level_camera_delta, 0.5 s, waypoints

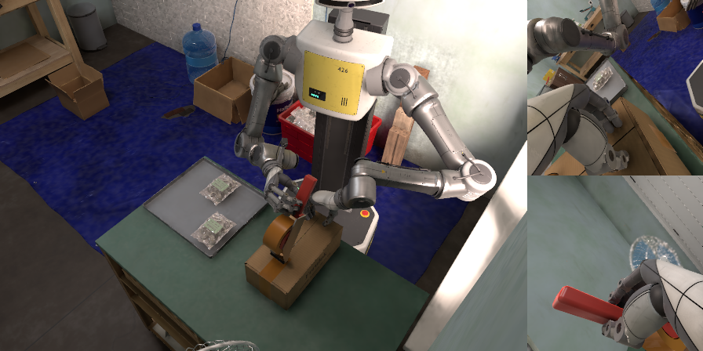R 75 918 741, 74 12 -67, -62 -29 -73, 17, tips 15 30 134, 25 60 135, 7 65 135, -11 70 130. L 152 1112 830, -16 98 -11, 75 5 -65, 36, tips 14 -25 134, 25 -77 135, 7 -77 135, -11 -77 131. Base. Camera 2003, -2 73 68, 100 3 0

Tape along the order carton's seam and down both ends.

R500501499501499499486t505540484i497487495m499486494r500491497 L504504490507493504492t500497500i500505500m500505500r500505500 B500500501
